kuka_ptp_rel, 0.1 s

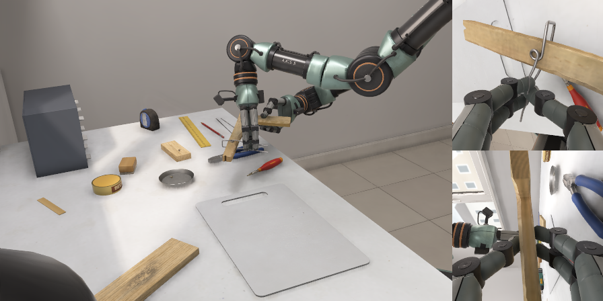R joints 28 -11 35 92 -65 61, 587 98 855, 31 95 0, 1 0 -100, 9, tips 0 -13 145, 12 13 146, -12 13 147. L joints 36 -4 66 -26 -112 110, 555 295 860, -19 37 -91, 38 -82 -42, 0, tips 0 5 145, 12 0 145, -12 -5 147. Torso joints 733. Camera 149 1296 1302, 39 -83 -39, -91 -41 -6

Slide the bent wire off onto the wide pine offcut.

R: GRIP(0.0)
L: PTP_REL {A1 -0.03, A2 0.44, A3 0.07, A4 0.33, A5 0.04, A6 -0.19}
L: SET_thumb({thumb_x 0.0, thumb_y -1.0, thumb_z -2.0})
L: SET_index({index_x 0.0, index_y 1.0, index_z -1.0})
L: SET_middle({middle_x 0.0, middle_y 1.0, middle_z -1.0})
